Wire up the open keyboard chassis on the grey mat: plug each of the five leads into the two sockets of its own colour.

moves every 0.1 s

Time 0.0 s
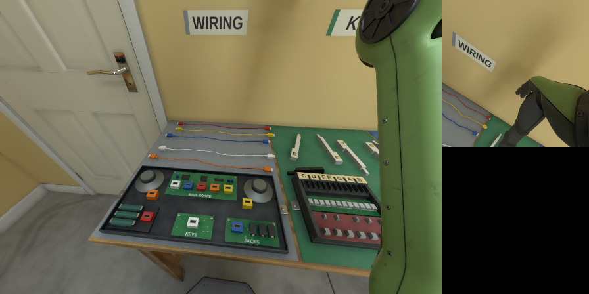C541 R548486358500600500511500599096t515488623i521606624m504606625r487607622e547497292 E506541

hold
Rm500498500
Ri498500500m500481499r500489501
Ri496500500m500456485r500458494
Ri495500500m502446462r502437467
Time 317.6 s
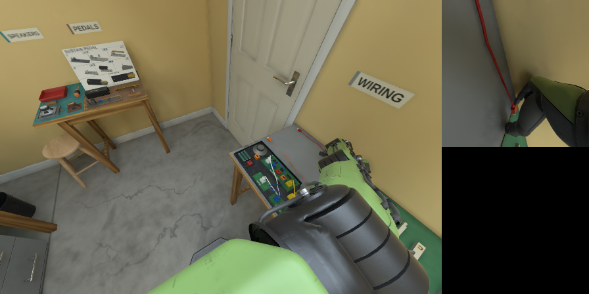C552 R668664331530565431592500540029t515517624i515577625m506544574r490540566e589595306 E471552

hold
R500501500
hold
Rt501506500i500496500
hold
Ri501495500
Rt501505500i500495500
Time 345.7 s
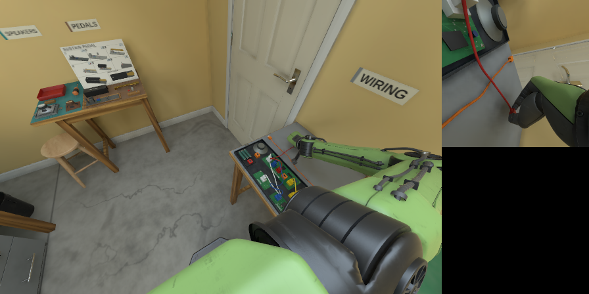C552 R606655378560575528457500590002t515535625i515560626m506544566r490541558e611574289 E471552

R500493499t502513496m500500497
Rm500501498r500501499
hold
hold
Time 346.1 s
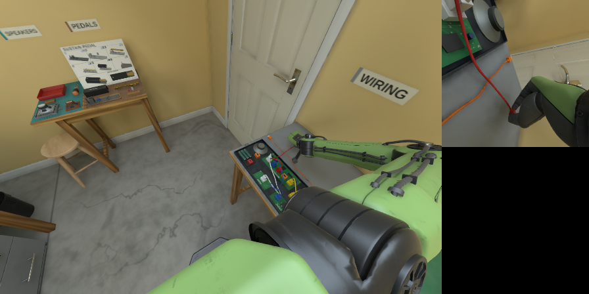C552 R606654378560575527458501591003t515535625i516560626m506544563r490542556e611569291 E471552

R495498504498494503500m500501499r500502499
R490497508496489507500
R485497509493487511500t502515495i502485495
R481497508491487514500t502514495i502486495
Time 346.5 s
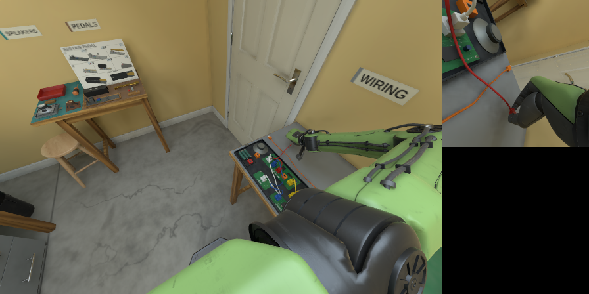C552 R600653381547583530444501583003t515535625i516560626m506545563r490544556e609561297 E471552

R481495506490488516500t502515495i502485495
R483493504489490517500t502514495i502486495
R483491501487492518500
R481488497485494519500
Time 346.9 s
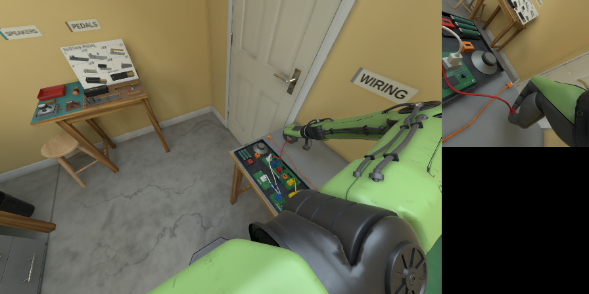C552 R592650382520596519434499575003t515535624i515560626m506545563r490544556e605552305 E471552

R478484494484495520500t502513496
R475481489483496521500
R469479484481498522500
R464478479479500523500
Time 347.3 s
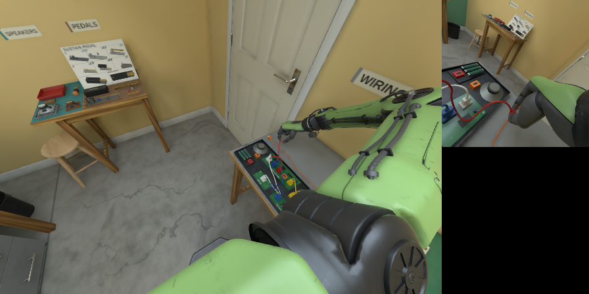C552 R579642376489599494431497572003t516535624i515560626m506545563r490544556e602548309 E471552

R460479477480501522500t502516495i503483495
R457482476482503521500t502519493i503481493
R455486475483505520500t502517494i503483494
R455488475483507519500t502515495i503485495
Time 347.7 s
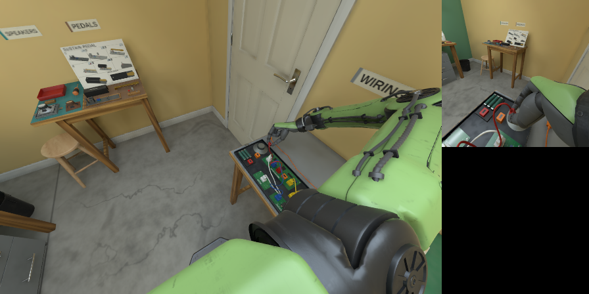C552 R560635365460587470436497577003t516535624i516560626m506545562r490544556e602548308 E471552

R457492477485509517500t502517494i503482494
R459495478486511516500t501515495i502484494
R466497481488511513500t502517494i503482493
R473498485490509510500t501513496i502486495
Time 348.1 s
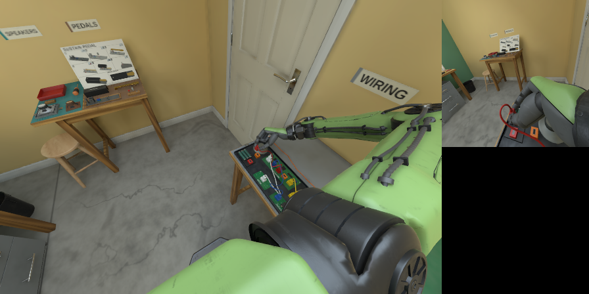C552 R543632356438569462449501586003t515535624i516560626m506545562r490544556e606553304 E471552

R485499492495505506500
hold
Rt502514496
R500500500500500500500
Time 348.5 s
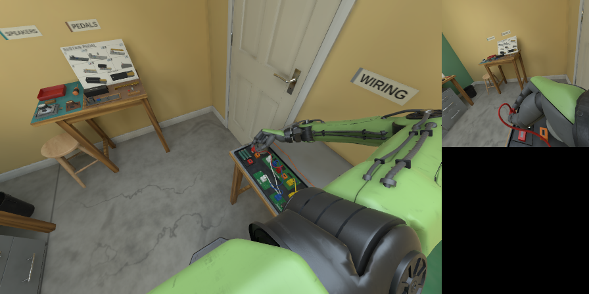C552 R540632355434566463451501587003t515535625i515560626m506545562r490544556e607555302 E471552

hold
hold
R500505500e500505500
R500513500e500513500
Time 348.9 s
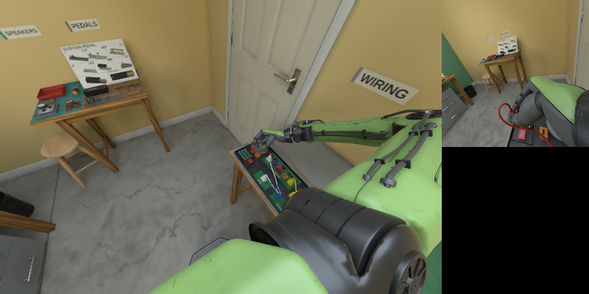C552 R540632354434566463451501587003t516535625i515560626m506545562r490544556e607555302 E471552

R500521500e500520500
R500526501e500523499
R500528501e501524499
R499526501t501513496i503485495e500523499
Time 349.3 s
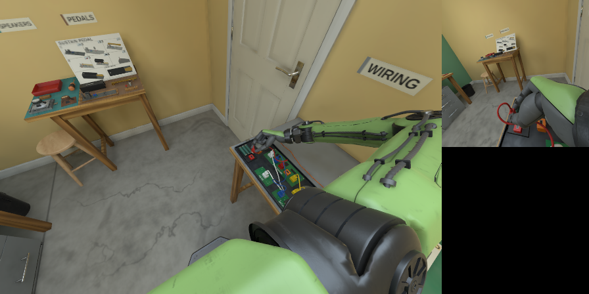C552 R540633354435566463452501588003t516535625i515560626m506545562r490544556e607554301 E471552

R499522501e500522501
R499514501e499517502
hold
hold
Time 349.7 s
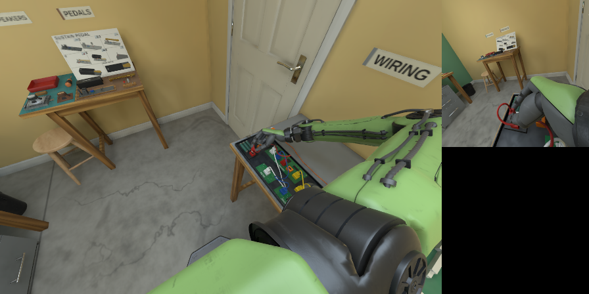C552 R540632355434565462451501587003t515535625i517560626m506545562r490544556e607555302 E471552

hold
hold
hold
R500502500
R500503500500501499500
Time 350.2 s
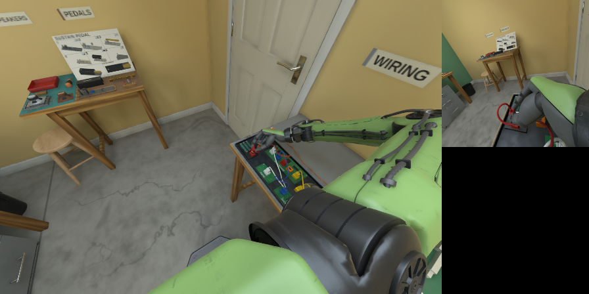C552 R540632355434565462451501587003t515535625i517560626m506545562r490544556e607555302 E471552

hold
hold
hold
R501500499499502502500
R502501498497503503500
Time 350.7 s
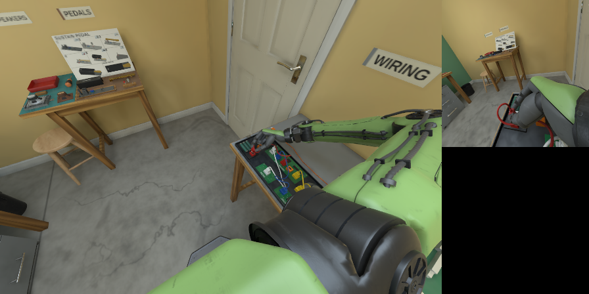C552 R540632355434565463453502588003t515535625i517560626m506545562r490544556e607556301 E471552

R502502498498503502500
R501503498500502500500
R500503499501501499500
R499503499501501499500
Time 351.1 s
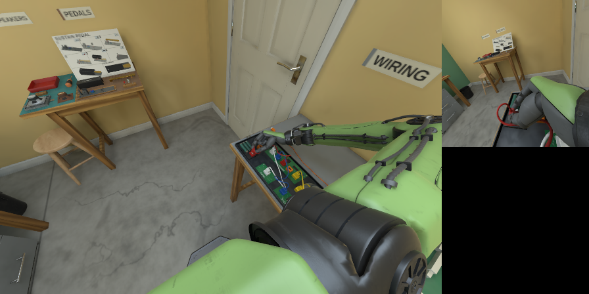C552 R541634354432564464455502589003t515535625i517560626m506545562r490544556e608558300 E471552

R499503500
R499502501500501499500
R500502500t501514495i502484494
R501501499500500500500t501517494i502481493
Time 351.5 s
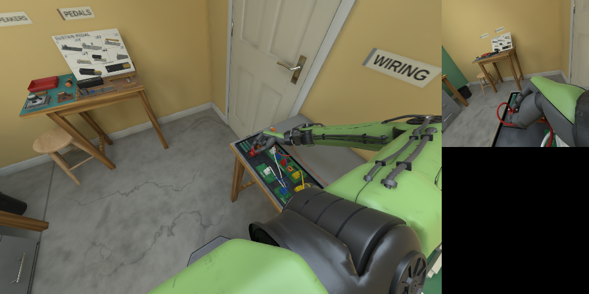C552 R540634354432565465456503590003t516534625i517560626m506545562r490544556e608558300 E471552

R501501498t501520493i503479492
R500501497t501522492i503477491
R499501498t501524490i503474489
Rt502527489i502472487
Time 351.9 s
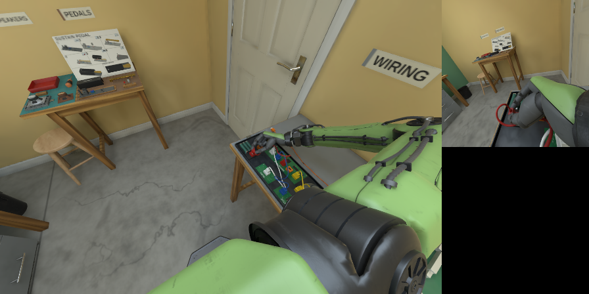C552 R541635354432564466457502590003t515535624i518560626m506545562r490544556e608558299 E471552

R499501500
hold
R500502500
hold
